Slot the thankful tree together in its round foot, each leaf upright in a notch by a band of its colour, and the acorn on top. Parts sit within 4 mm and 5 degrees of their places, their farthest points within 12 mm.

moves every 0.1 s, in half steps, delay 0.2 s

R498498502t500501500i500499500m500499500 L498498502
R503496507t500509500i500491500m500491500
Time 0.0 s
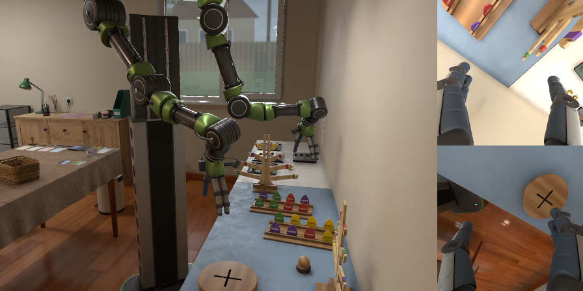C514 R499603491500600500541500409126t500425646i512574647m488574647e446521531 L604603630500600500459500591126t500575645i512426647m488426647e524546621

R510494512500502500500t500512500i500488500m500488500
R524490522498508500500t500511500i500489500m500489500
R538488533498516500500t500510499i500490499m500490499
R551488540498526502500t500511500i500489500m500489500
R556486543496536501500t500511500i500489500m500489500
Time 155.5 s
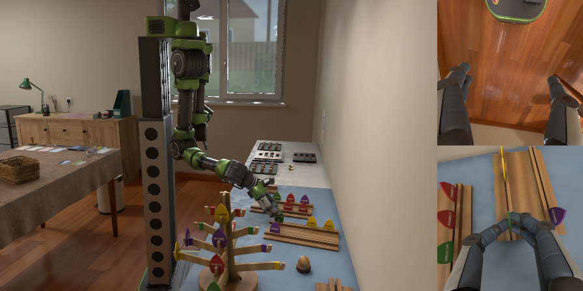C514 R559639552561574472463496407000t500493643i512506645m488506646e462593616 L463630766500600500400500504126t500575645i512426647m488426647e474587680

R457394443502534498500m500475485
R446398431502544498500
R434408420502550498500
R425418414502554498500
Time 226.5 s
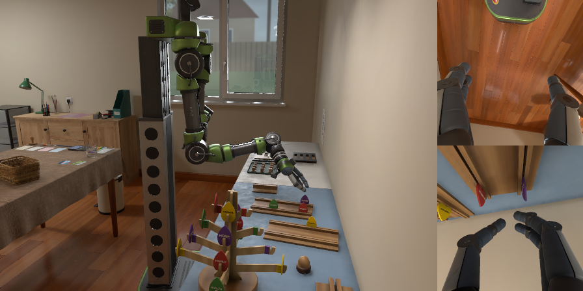C514 R594630591565574483530497595013t500484645i512514646m488515647e478594605 L463630766500600500400500504126t500575645i512426647m488426647e474587680

R504524519
R500522508
R498518502
R498510500
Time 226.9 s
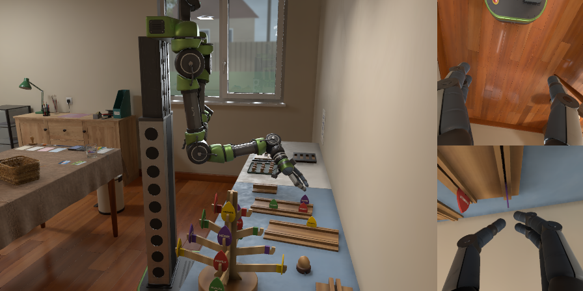C514 R596633596565574484528496596013t500484645i512514646m488515647e479594606 L463630766500600500400500504126t500575645i512426647m488426647e474587680

hold
R498502500
hold
R498500500
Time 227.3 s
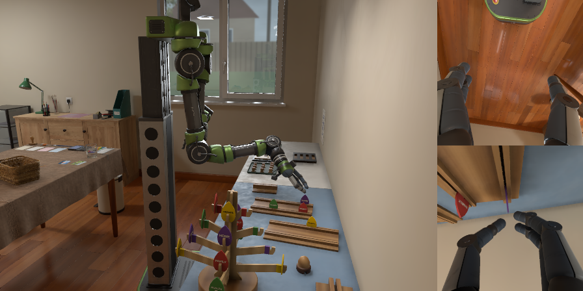C514 R596634596565574484528496596013t500484645i512514646m488515647e479594606 L463630766500600500400500504126t500575645i512426647m488426647e474587680

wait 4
R498500498
hold
hold
R498500500
hold
hold
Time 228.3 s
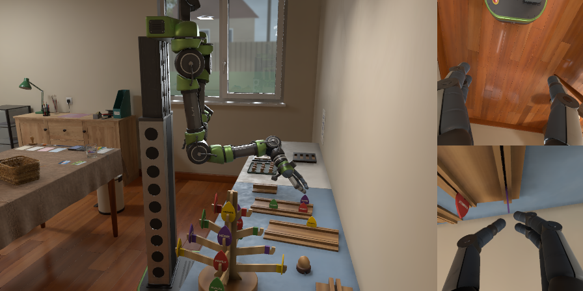C514 R596635595565574484528496596013t500484645i512514646m488515647e479594606 L463630766500600500400500504126t500575645i512426647m488426647e474587680

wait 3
R496508499502500500500
R494518501
R494534501
R496544501t500503500i500497500m500495500
R496546499t500504500i500496500
R498542500m500495500
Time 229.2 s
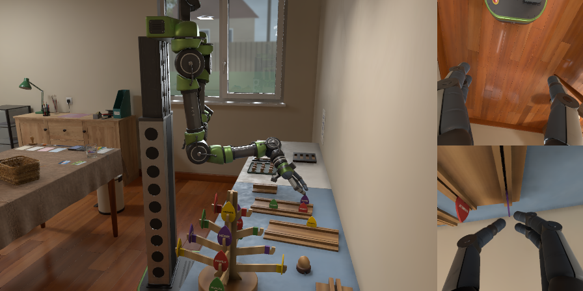C514 R595638596565574485528495596013t500484645i512514646m488515647e479594606 L463630766500600500400500504126t500575645i512426647m488426647e474587680

R498528500t500504500i500496500m500494499
Rt500504500i500496500m500494499
Rt500504500i500496500m500495500
R498498500t500499500i500495500m500499500
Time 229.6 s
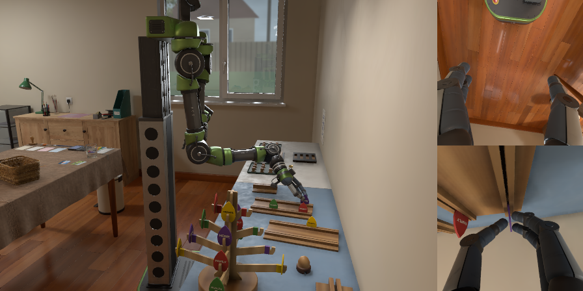C514 R595644595565574485528495596002t500489645i512509646m488508646e479594606 L463630766500600500400500504126t500575645i512426647m488426647e474587680

R498488500t500501500i500499500
R498478500t500513494i500491496m500490495
R497462495t500526485i500483490m500481490
R494450489t500532478i500476485m500474485
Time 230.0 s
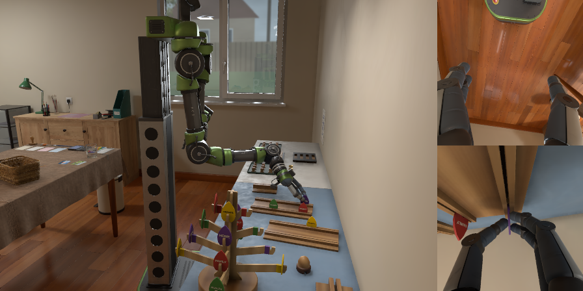C514 R595644595565574485528495596001t500489646i512507647m488507647e479594606 L463630766500600500400500504126t500575645i512426647m488426647e474587680

R487438468t500530480
R476432443i500476486m500474485
R464428414500504500500t500528481
R456428394500512502500
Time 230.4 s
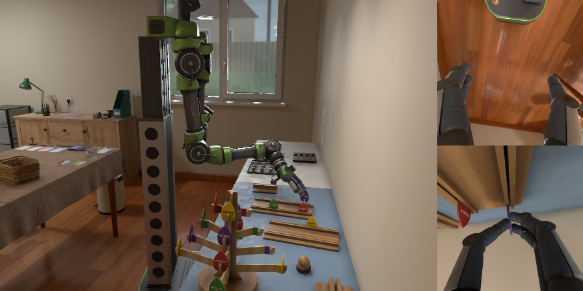C514 R594636593565574485528495596000t500493643i512506646m488506646e477594605 L463630766500600500400500504126t500575645i512426647m488426647e474587680

R451430380500524502500
R449434372498536502500
R447440367498544502500
R445446367498550502500
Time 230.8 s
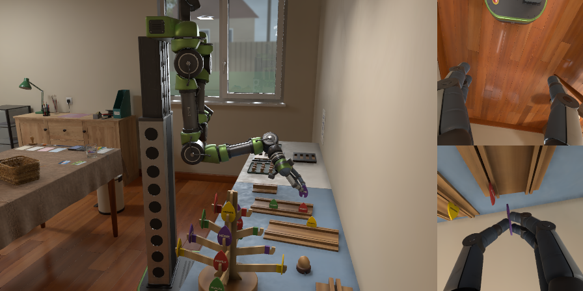C514 R587624574563575479536495593000t500493643i512506646m488506646e473594605 L463630766500600500400500504126t500575645i512426647m488426647e474587680

R444450365498552502500
R444454363498552502500
R445458361497552503500
R445462361497552503500
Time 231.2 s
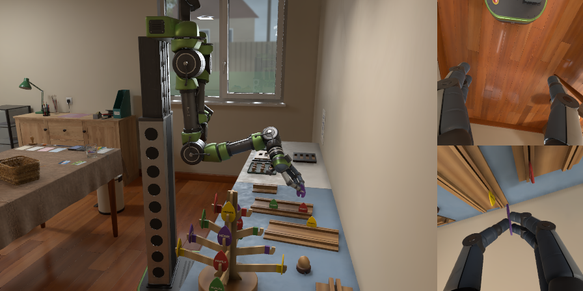C514 R580617556556575465556496582000t500493643i512506646m488506646e477594604 L463630766500600500400500504126t500575645i512426647m488426647e474587680

R443468358497552503500
R443474358497552503500t500528482m500473484
R444478356495552503500
R444482356495552503500
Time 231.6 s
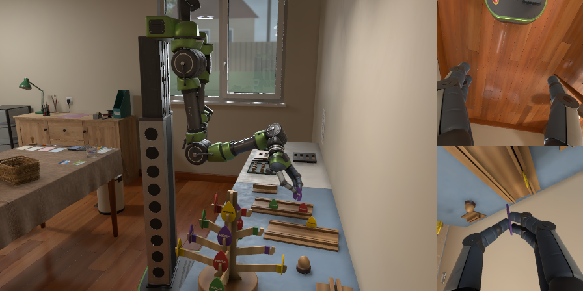C514 R572612534543575451577498564000t500493643i512506646m488506646e484593600 L463630766500600500400500504126t500575645i512426647m488426647e474587680

R444486356497552503500
R446488355498552502500
R446490355498552502500
R446490355498552502500
